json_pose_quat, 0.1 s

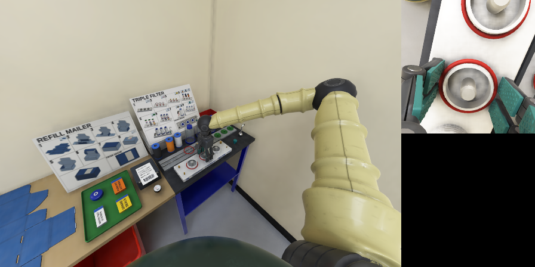R 658 -207 850, 0 0 -100, 93 37 0, 69. Base. Head -16 39. Camera 133 -25 1465, 75 -22 -63, -28 -96 0
{"arm": {"position": [0.658, -0.207, 0.850], "rotation": [0.001, -0.561, -0.828, 0.001], "gripper": 0.069}, "base": [0.000, 0.000, 0.000], "head": [-0.286, 0.679]}

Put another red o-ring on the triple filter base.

{"arm": {"position": [0.658, -0.206, 0.845], "rotation": [-0.001, -0.561, -0.828, 0.000], "gripper": 0.065}}
